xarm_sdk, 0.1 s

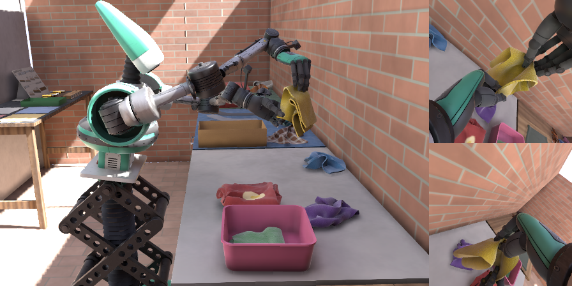R 646 -114 401, 18 -29 -94, 50 -79 34, 0, tips 4 35 123, 20 43 123, 3 52 127, -13 50 123, -28 49 110. L 573 -122 314, 36 -91 -21, -87 -41 27, 0, tips 15 -43 126, 22 -53 126, 3 -48 125, -12 -47 122, -28 -49 109. Base. Camera 347 -1499 600, 0 96 -27, 100 0 -2
right.set_servo_cartesian([645.8, -113.8, 401.4, 159.9, 0.1, 32.2])
right.set_gripper_position(0)
right.move_thumb(3.7, 34.8, 122.7)
right.move_index(20.4, 43.5, 123.2)
right.move_middle(3.0, 51.7, 127.5)
right.move_ring(-13.1, 49.7, 123.2)
right.move_little(-27.5, 48.7, 109.6)
left.set_servo_cartesian([572.8, -121.9, 313.9, 127.1, -69.8, -13.6])
left.set_gripper_position(0)
left.move_thumb(15.2, -42.7, 125.5)
left.move_index(22.1, -53.0, 126.5)
left.move_middle(2.8, -48.2, 125.4)
left.move_ring(-12.5, -47.4, 121.9)
left.move_little(-27.9, -48.9, 109.4)
base.move(0.0, 0.0, 0.0)

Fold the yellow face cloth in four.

right.set_servo_cartesian([646.1, -114.5, 401.2, 159.9, 0.1, 32.0])
right.move_thumb(19.4, 71.8, 105.3)
right.move_index(18.7, 27.1, 114.2)
right.move_middle(5.3, 36.2, 118.7)
right.move_ring(-12.5, 46.9, 121.9)
right.move_little(-27.6, 49.5, 109.5)
left.set_servo_cartesian([572.9, -122.4, 313.6, 127.2, -69.8, -13.7])
left.move_thumb(20.1, -84.7, 102.6)
left.move_index(18.2, -26.5, 113.3)
left.move_middle(5.2, -37.1, 119.2)
left.move_ring(-12.5, -47.6, 121.9)
left.move_little(-27.7, -49.2, 109.4)
base.move(0.3, 34.9, -0.1)
